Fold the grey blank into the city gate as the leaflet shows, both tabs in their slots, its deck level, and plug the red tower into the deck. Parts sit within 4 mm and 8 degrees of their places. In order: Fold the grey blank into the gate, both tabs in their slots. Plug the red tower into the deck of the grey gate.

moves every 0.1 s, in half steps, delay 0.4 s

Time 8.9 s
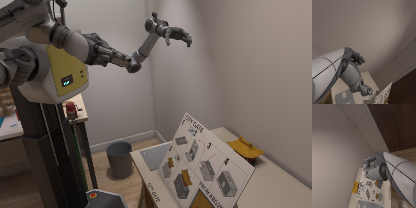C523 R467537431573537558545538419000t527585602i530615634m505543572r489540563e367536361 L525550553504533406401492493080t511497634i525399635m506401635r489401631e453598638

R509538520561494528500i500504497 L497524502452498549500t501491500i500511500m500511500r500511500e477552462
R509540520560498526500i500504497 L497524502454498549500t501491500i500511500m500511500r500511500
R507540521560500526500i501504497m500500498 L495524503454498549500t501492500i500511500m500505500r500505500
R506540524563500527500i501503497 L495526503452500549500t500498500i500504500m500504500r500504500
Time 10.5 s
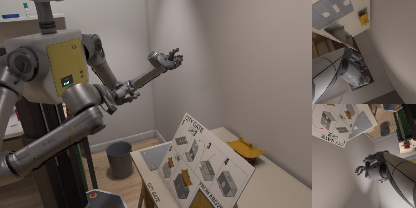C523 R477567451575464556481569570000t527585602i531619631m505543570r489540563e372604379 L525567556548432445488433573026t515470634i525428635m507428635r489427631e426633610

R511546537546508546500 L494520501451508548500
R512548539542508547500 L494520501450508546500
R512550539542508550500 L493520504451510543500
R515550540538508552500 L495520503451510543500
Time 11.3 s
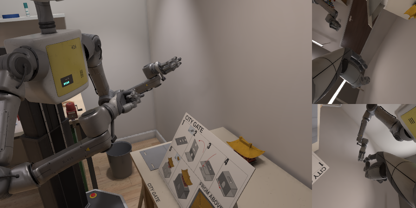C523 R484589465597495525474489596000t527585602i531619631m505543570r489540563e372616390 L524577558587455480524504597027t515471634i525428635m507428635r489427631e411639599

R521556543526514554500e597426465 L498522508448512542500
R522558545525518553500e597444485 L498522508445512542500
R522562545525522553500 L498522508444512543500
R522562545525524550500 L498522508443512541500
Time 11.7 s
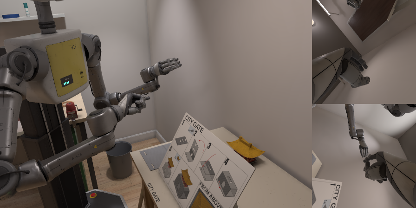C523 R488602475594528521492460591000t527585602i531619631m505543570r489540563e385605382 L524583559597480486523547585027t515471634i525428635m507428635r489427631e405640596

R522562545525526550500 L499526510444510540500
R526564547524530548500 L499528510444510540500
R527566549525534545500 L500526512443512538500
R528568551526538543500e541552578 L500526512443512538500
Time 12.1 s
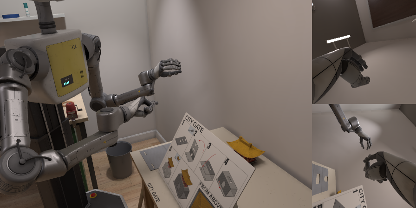C523 R493617484579558517523445580000t527585602i531619631m505543570r489540563e403599383 L524589560598504479508582557027t515471634i525428635m507428635r489427631e400640595

R528574551523540542500e534558586 L500528512443510538500
R532576546519538535500e525558591 L499528510443508538500
R535580542514534529500e518554591 L500530509443508538500
R540582535507526521500e516542583 L500530509444506540500
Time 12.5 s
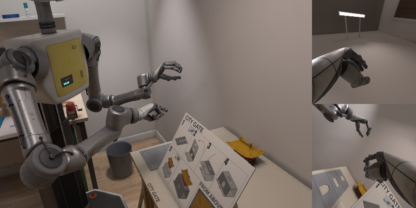C523 R498632494558580515559445560000t527585602i531619631m505543570r489540563e413608396 L525596562591521465484597518027t515471634i525428635m507428635r489427631e396639596

R542584530504516516500e515532572 L500532509444506540500
R542580522501508511500e514522558 L500530509444504540500
R543578515498502505500e515514551 L500532509445504542500
R537566509497500504500 L499534510445504542500
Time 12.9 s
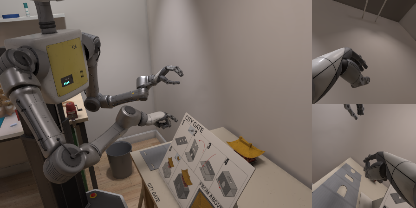C523 R506652504539591513585459533000t527585602i531619631m505543570r489540563e418619415 L525604564579529446453585476027t515471634i525428635m507428635r489427631e393638596

R529552507497500504500 L499534510447502541500e496494518
R519534505e515500524 L498532508447500541500
R511520503e515494510 L499534507447500541500
R504508500500500500500e509494504 L499536507447500541500
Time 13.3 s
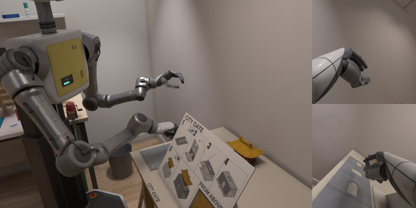C523 R513668508534593512588464530000t527585602i531619631m505543570r489540563e421622426 L525610565570526433433556452027t515471634i525428635m507428635r489427631e391637598

L499536507448498542500
L498538508447498545500
L498538508447496545500
L498538508447494545500
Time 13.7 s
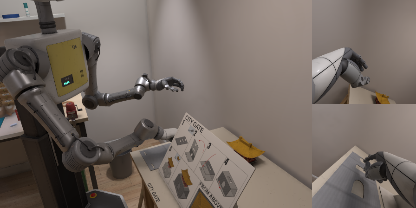C523 R517675509533594511589466530000t527585602i531619631m505543570r489540563e423622429 L525617567562517424422511439027t515471634i525428635m507428635r489427631e390636601

L498540505447494545500
L498540505450494546500
L497540506453492547500e518500513
L498538508454492548500e521498513
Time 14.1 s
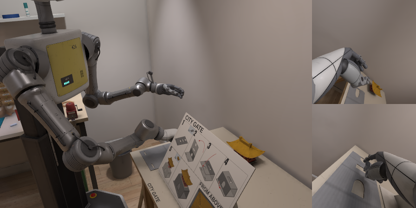C523 R517675509532594511589466530000t527585602i531619631m505543570r489540563e423622429 L525626568560505420428461443027t515471634i525428635m507428635r489427631e391636602

L497538506454492548500e525498511
L497538506458492548500
L497538506462492546500
L497530504468492541500
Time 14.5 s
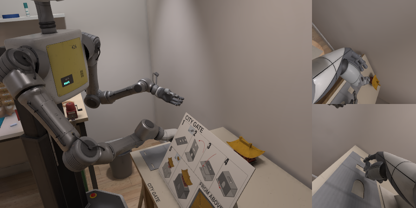C523 R517675509532594511589466530000t527585602i531619631m505543570r489540563e423622429 L525635570564497423451421462027t515471634i525428635m507428635r489427631e394636604

L497522504475494534500
L497516502483496523500
L498508501490498515500
hold
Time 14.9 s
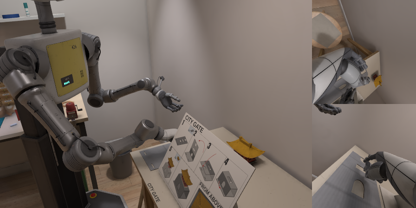C523 R517675509532594511589466530000t527585602i531619631m505543570r489540563e423622429 L525643572570496429484402489027t515471634i525428635m507428635r489427631e398636605

hold
L497498499
hold
hold
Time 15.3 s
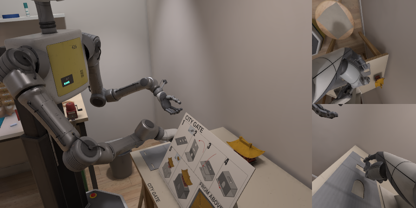C523 R517675509532594511589466530000t527585602i531619631m505543570r489540563e423622429 L525646572572500431500400500027t515471634i525428635m507428635r489427631e401636606

hold
hold
R497496499 L496496497
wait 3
R497508499
R495520498
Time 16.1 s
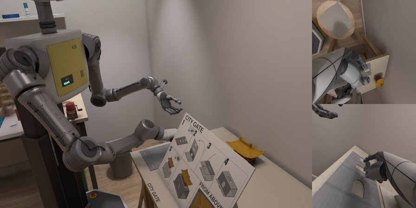C523 R517674509532594511589466530000t527585602i531619631m505543570r489540563e423622429 L525646572572500431500400500027t515471634i525428635m507428635r489427631e401636607

R495532498
R497538499
R496530505500498500500
R492518511 L497498499
R488506520500494500500 L496502500
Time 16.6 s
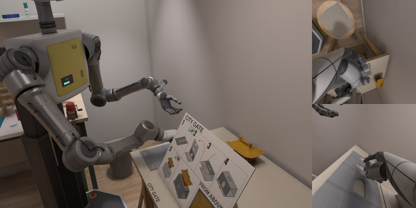C523 R517678509532594511589466530000t527585602i531619631m505543570r489540563e421624431 L525646572572500431500400500027t515471634i525428635m507428635r489427631e401636607

R484500525500488500500 L497508502
R482498529500484500500 L497518502
R481498531500484500500 L495526503
R482498529500486500500e513492499 L493536504
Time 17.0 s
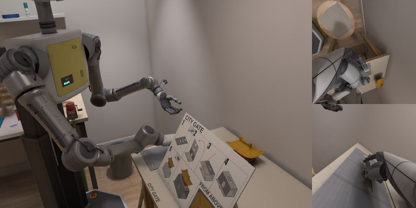C523 R516683511532594511589466531000t527585602i531619631m505543570r489540563e420626434 L525646572572500431500400500027t515471634i525428635m507428635r489427631e400636606

R485498522500486500500e514490497 L492544507
R489494513500490500500e512490493 L492548507
R493488504500494500500 L492550507
R494474494502496499500 L495548503
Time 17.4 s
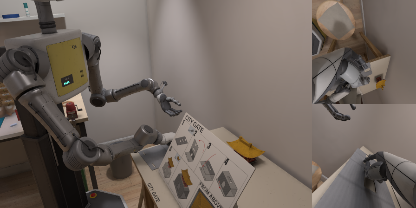C523 R513683518531594515585466541000t527585602i531619631m505543570r489540563e422625434 L524651573572500431500400500027t515471634i525428635m507428635r489427631e399636606

R488464482502494499500 L498546497
R467466461500490500500 L501542490
R447474442500484500500 L504540486
R433478429501478502500e478462398 L506536483
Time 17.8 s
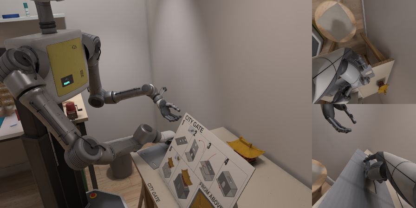C523 R511682520530594516582466546000t527585602i531619631m505543570r489540563e424623431 L523662575572500431500400500027t515471634i525428635m507428635r489427631e397636604

R426480424501476502500e472454396 L508534482
R423486426500478500500e463458404 L507528484
R420492430501482502500 L507522487
R414500436499488503500 L504514491
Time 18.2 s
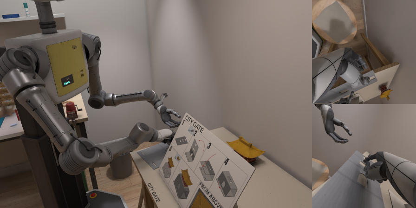C523 R503676511529594519577466553000t527585602i531619631m505543570r489540563e421617414 L524671573572500431500400500027t515471634i525428635m507428635r489427631e399638601

R410506440497494504500 L502508495
R409512443497498504500 L498504497
R414514447497500504500
R432510460
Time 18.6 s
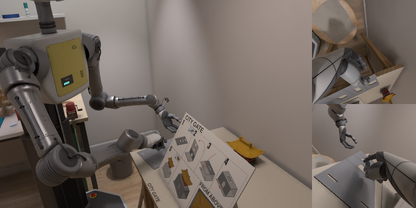C523 R487673496525594523569466564000t527585602i531619631m505543570r489540563e410610396 L526677570572500431500400500027t515471634i525428635m507428635r489427631e401639599

R456506474
R479504487
hold
hold
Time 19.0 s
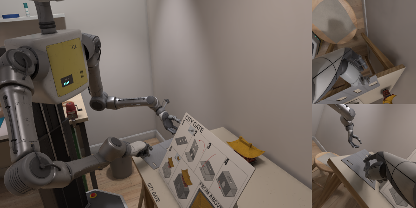C523 R468675485523595521569468565000t527585602i531619631m505543570r489540563e394609387 L527678569572500431500400500027t515471634i525428635m507428635r489427631e401639598

R498498501
hold
hold
hold
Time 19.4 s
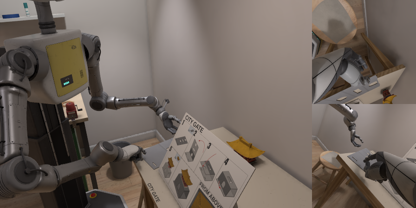C523 R465676482523595521569469565000t527585602i531619631m505543570r489540563e391609386 L527678569572500431500400500027t515471634i525428635m507428635r489427631e401639598

R500508500 L508498489
R500516500 L516498475
R499526498 L527500458
R500532496 L533498448
R498532497 L532498446e536504482
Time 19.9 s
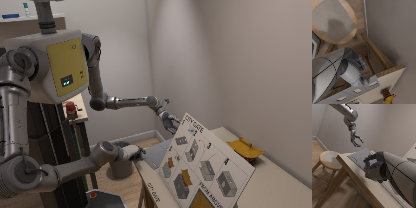C523 R465677482523595521569469565000t527585602i531619631m505543570r489540563e390609386 L528678567572500431500400500027t515471634i525428635m507428635r489427631e402639598

R495528496 L528498452e534500499
R494522497 L520498466e526500497
R495520496 L511500478
R497516499 L506498490
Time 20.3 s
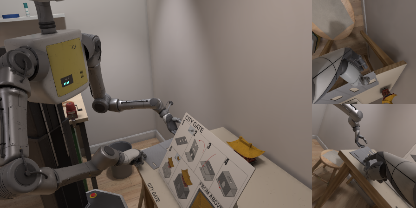C523 R465683481523595522569469565000t527585602i531619631m505543570r489540563e388613389 L534679558572500431500400500027t515471634i525428635m507428635r489427631e408641592

Ri501493503 L503498496
hold
hold
R498510501i500491504
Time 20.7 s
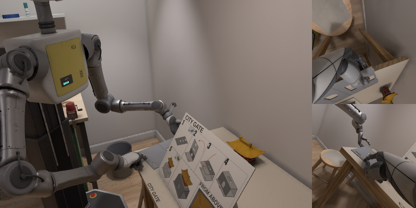C523 R464685481524594524568466565000t527585602i531626628m505543570r489540563e383616391 L537678553572500431500400500027t515471634i525428635m507428635r489427631e412641591

Ri500490504
R498510501494500506500i500489504 L499500503
Ri500488505 L500500504
Ri500484506
Ri500483506
